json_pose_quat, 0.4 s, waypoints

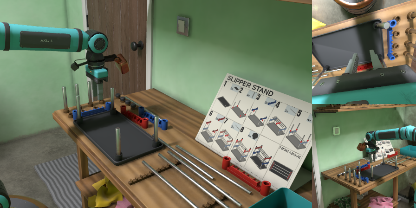R 503 172 159, 0 -1 -100, -36 93 -1, 35. Base. Camera 428 -1048 671, 23 88 -41, 97 -25 2
{"arm": {"position": [0.503, 0.172, 0.159], "rotation": [0.001, 0.182, -0.983, 0.003], "gripper": 0.035}, "base": [0.000, 0.000, 0.000]}

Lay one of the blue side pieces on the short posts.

{"arm": {"position": [0.483, 0.298, 0.100], "rotation": [0.001, 0.182, -0.983, -0.002]}}
